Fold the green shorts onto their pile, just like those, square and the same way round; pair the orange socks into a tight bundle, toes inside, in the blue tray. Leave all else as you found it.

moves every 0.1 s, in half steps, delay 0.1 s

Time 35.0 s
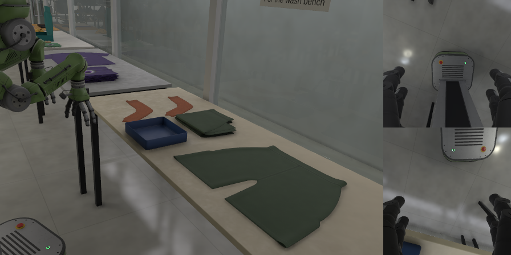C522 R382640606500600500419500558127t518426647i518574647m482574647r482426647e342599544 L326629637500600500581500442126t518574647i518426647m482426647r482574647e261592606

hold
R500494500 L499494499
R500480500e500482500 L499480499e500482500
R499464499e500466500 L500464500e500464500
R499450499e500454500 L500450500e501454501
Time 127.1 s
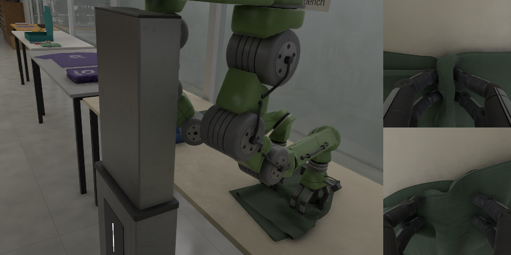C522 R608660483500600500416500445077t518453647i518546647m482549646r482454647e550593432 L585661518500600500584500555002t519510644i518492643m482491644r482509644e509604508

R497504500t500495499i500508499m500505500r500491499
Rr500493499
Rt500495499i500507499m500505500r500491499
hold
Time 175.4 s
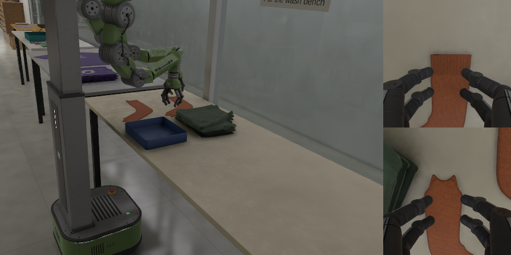C522 R482649707501600499410501543042t519471647i518529646m482529647r482471646e436598645 L483652780500600499588500547042t518529647i518471647m482471647r482529647e417584740

R500534497503504500500 L500522503
R498528496 L499520501
R497522497500502500500 L500516500501502499500
R499518499 L499512499
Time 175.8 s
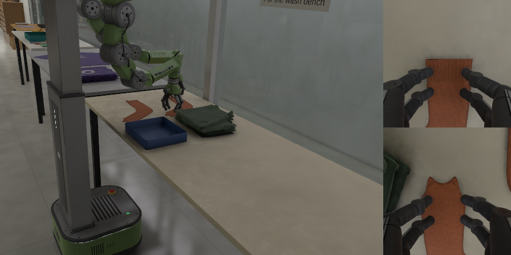C522 R482657706500600500411500546042t519471647i518529646m482529647r482471646e436600645 L483658781500600499588500547042t518529647i518471647m482471647r482529647e418583741

R499512499 L497510497
R499510499 L497508497
R499508499 L499506499
L499504499
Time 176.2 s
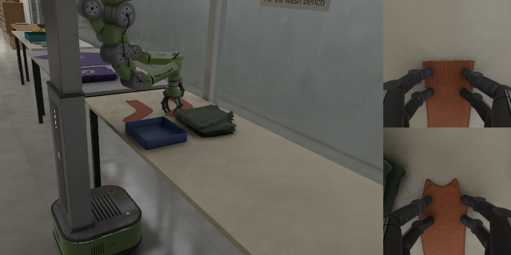C522 R482661706500600500411500546042t519471647i518529646m482529647r482471646e436601644 L483661781500600500589500546042t518529647i518471647m482471647r482529647e419584741

R500502497
hold
R500502500m500500499
hold
Rt500503500i500498500m500497500r500502501 Lt500497500i500503500m500503500r500498500
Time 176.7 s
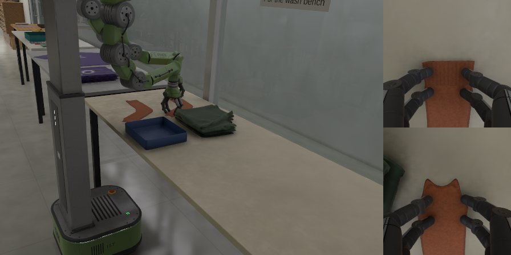C522 R482661706500600500411500546042t519471647i518529646m482529646r482471646e436601644 L483661781500600500589500546042t518529647i518471647m482471647r482529646e419583741

Rt500505500i500495500m500496500r500504500 Lt500495500i500505500m500505500r500495500
Rr500504500 Lt500494500m500505500
Rt500505500i500495500m500495500r500505500 Lt500494500i500505500m500505500r500495500
Rt500505500i500495500r500504500 Lt500495500i500505500m500505500r500495500
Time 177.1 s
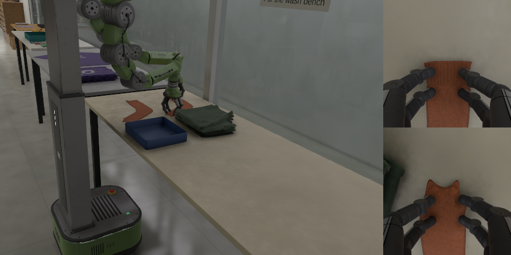C522 R482661706500600500411500546034t519475647i518525646m482526646r482474646e436601645 L483661781500600500589500546033t518524647i518475646m482475647r482525646e419583741

Rt500505500m500496500r500504500 Lt500495500i500505500m500505500
Rt500505500i500495500m500496500r500504500 Lt500495500i500505500m500505500r500496500
Rt500505500i500495500m500496500r500504500 Lt500495500i500505500m500505500r500496500
Rt500505500m500496500r500504500 Lt500495500i500504500m500505500r500496500
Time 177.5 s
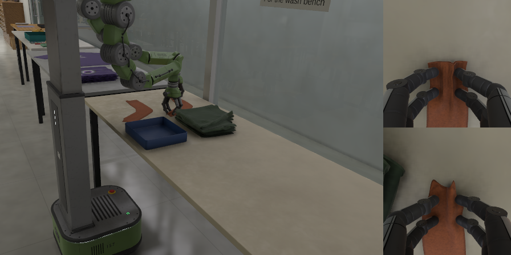C522 R482661706500600500411500546022t519482647i518519646m482521646r482479646e436601645 L483661781501600500589500546021t518517647i518480646m482480647r482520646e419583741

Rt500505500i500495500m500496500r500504500 Lt500495500i500504500m500505500r500496500
Rt500505500i500495500m500496500r500504500 Lt500495500i500504500m500505500r500496500
Rt500505500m500496500r500504500 Lt500495500i500504500m500505500r500496500
Rt500505500i500495500m500496500r500504500 Lt500495500i500504500m500505500r500496500
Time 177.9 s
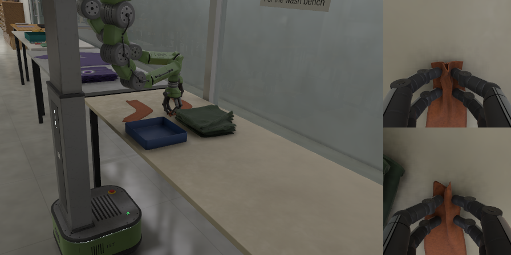C522 R482661706500600500411500546012t519487647i518515646m482517646r482483646e436601645 L483661781501600500589500546012t518512647i518484646m482485646r482516646e419583741

Rt500505500i500495500m500496500r500504500 Lt500495500i500504500m500505500r500496500
Rt500505500i500495500m500496500r500504500 Lt500495500i500504500m500505500r500496500
Rt500505500i500495500m500496500r500504500 Lt500495500i500504500m500505500r500496500
Rt500506499i500494499m500495500r500504500 Lt500494500i500505500m500505500r500496500
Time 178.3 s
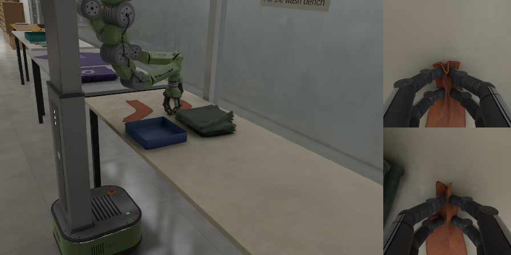C522 R482661706500600500411500546003t519492647i518511647m482513646r482487646e436601645 L483661781501600500589499546003t518507647i518488647m482490647r482512646e419583741

Rt500501499i500493499m500495500r500504500 Lt500496499i500506500m500506500r500495500
Ri500497499m500495500r500504500 Lt500499499i500502499m500507499r500495500
Rm500495500r500504500 Lm500508499r500494500
Rm500494500r500505500 Lm500503499r500495499
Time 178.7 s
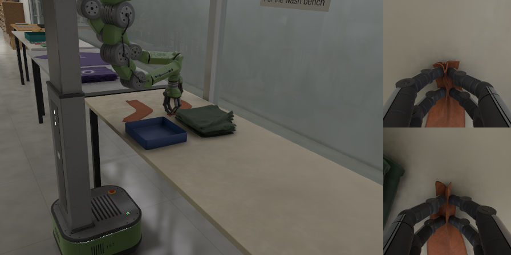C522 R482661707500600500411500546002t519492647i518510648m482509647r482491647e436601645 L483661781501600500589499546002t518506648i518488648m482493648r482511648e419583741

Rm500493499r500506500 Lt500484492i500521490m500521488r500479489
Rm500497499r500504499 Lt500473484i500538477m500537474r500463475
Rt500514493i500479489m500479488r500521489 Lt500465474i500548463m500547459r500453461
Rt500526485i500463476m500462474r500537475 Lt500466475m500547460r500454462
Rt500535476i500453462m500452460r500547461
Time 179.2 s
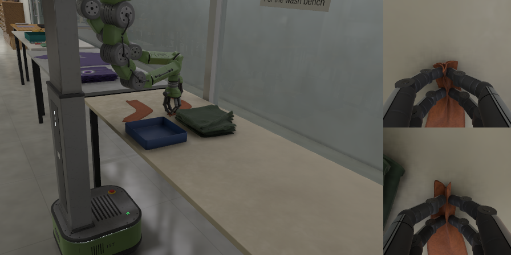C522 R482661707500600500411500546001t519492647i518509647m482508648r482492647e436601645 L483661781501600500589500546000t518504647i518488647m482493647r482509647e419583741

Rm500452460
Rr500546462
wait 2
R497496497 L497498497
R497488497 L497490497
R499480499 L497482497
R497474500 L497474497
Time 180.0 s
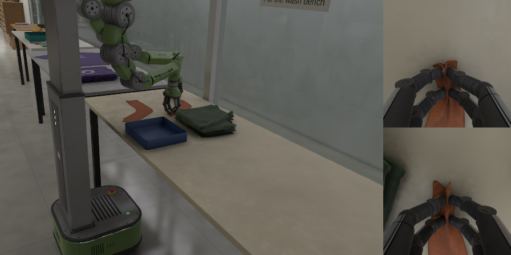C522 R482660706500600500411500546000t519493646i518509647m482508647r482492647e436601644 L483660781500600500589500546000t518504647i518488647m482493647r482509647e418584741

R496474499 L494472497
R496472499 L497470497
R499472499 L496472496
R499472499 L496472496
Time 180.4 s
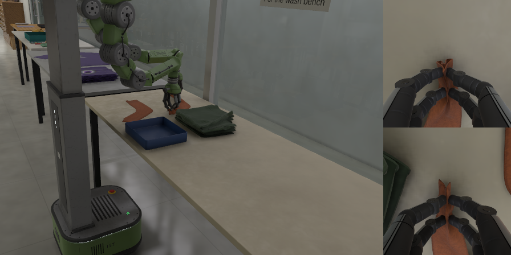C522 R482655707500600500411500546000t519493646i518509647m482508647r482492647e436600645 L483655781501600500589500546000t518504647i518488647m482493647r482509647e417584740

R499474499 L496474496
R496476499 L493474496
R493478496 L491476495
R493478493499498499500 L488478495500498500500
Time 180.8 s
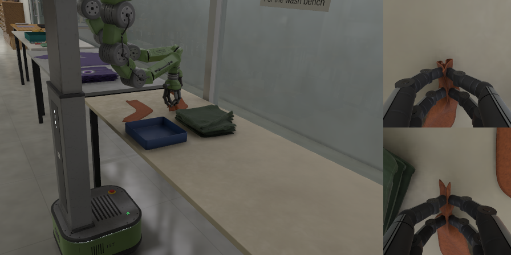C522 R482650707500600500411500546000t519493646i518509647m482508647r482492647e436598645 L482650781501600500589500546000t518504647i518488647m482493647r482509647e416584739

R488478492 L485478492
R485480489500498500500 L482480490500496500500
R479484487 L481482488
R479484487500498500500 L477484487
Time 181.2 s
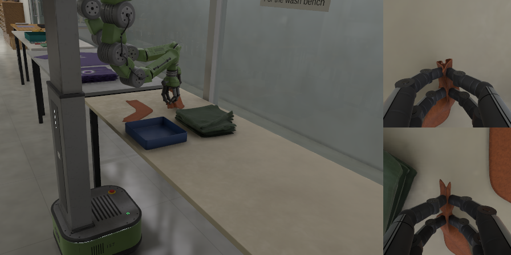C522 R479645705500600499411501545000t519493646i518509647m482508647r482492647e435597644 L479645779501600500588499547000t518504647i518488647m482493647r482509647e414585738

R478486486 L478486488499498501500
R481488485500498500500 L480488490
R482492487 L481490491
R485494489500498500500 L483492492
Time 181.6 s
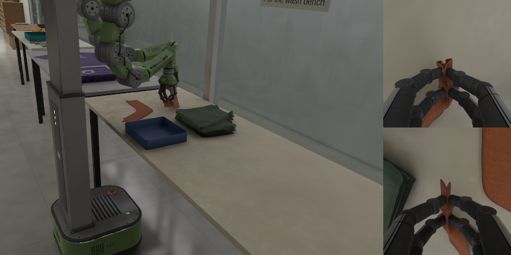C522 R475642702501600500410501544000t519493646i518509647m482508647r482492647e432597640 L475642777501600499587500549000t518504647i518488647m482493647r482509647e410587736

R490496493
L496498496
L499500499501498501500
hold
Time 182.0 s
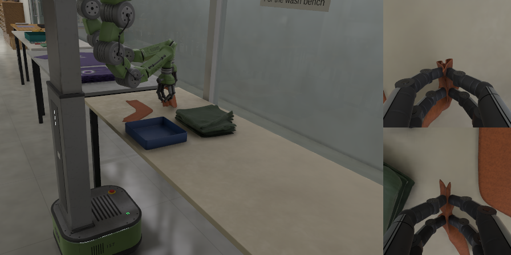C522 R473641701501600500410501543000t519493646i518509647m482508647r482492647e431597639 L473641776500600499587500549000t518504647i518488647m482493647r482509647e408588735

L499498499500500500500
hold
hold
hold
hold
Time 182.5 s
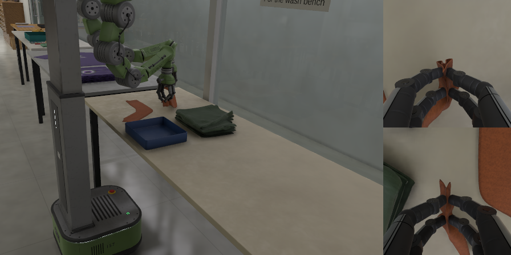C522 R473641701501600500410501543000t519493646i518509647m482508647r482492647e431597639 L473642776500600499587500549000t518504647i518488647m482493647r482509647e408588735

R500498497 L500498497
L501498496
R500500497
hold
hold
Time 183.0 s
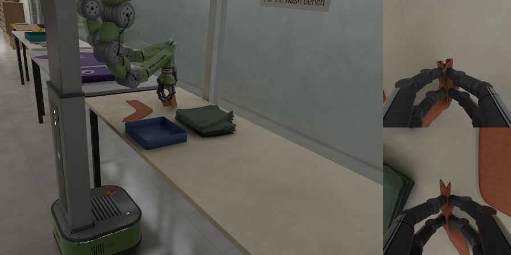C522 R473641701501600500410501543000t519493646i518509647m482508647r482492647e431597639 L473642776500600499587500549000t518504647i518488647m482493647r482509647e408588735

hold
B497499500
B487499500
L497498497 B471500500
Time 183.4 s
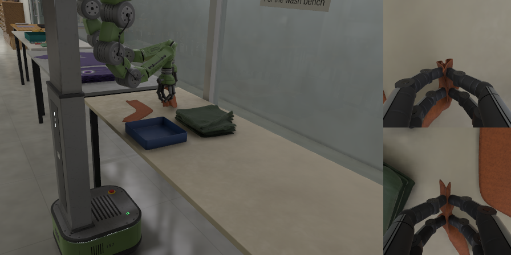C522 R473642701500600500410501543000t519493646i518509647m482508647r482492647e431597639 L473642776500600499587500549000t518504647i518488647m482493647r482509647e408588734

B456500500
B448500500
B448500501
B456500501
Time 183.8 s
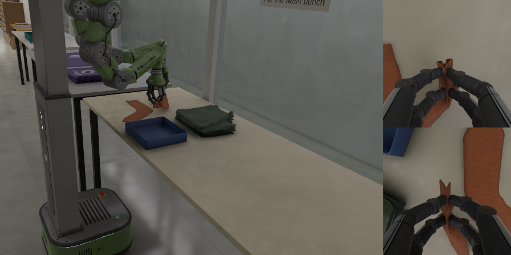C522 R457641690501600500410501543000t519493646i518509647m482508647r482492647e417597629 L457641765500600500587500549000t518504647i518488647m482493647r482509647e394588725

B471500500
hold
hold
hold
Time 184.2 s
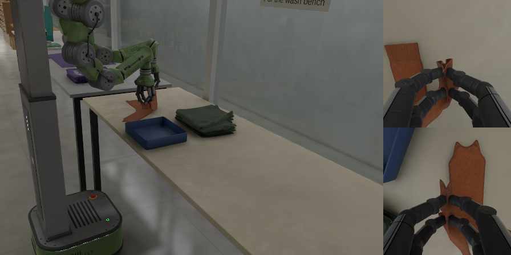C522 R448641684501600500410501543000t519493646i518509647m482508647r482492647e406597623 L447641759501600500587499549000t518504647i518488647m482493647r482509647e384588718

hold
hold
hold
hold
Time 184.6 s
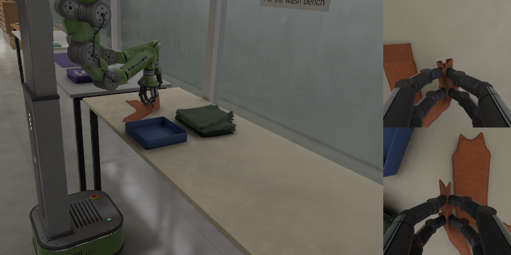C522 R450642685500600500410501543000t519493646i518509647m482508647r482492647e407597623 L450642760500600499587500549000t518504647i518488647m482493647r482509647e384588719

hold
hold
hold
hold
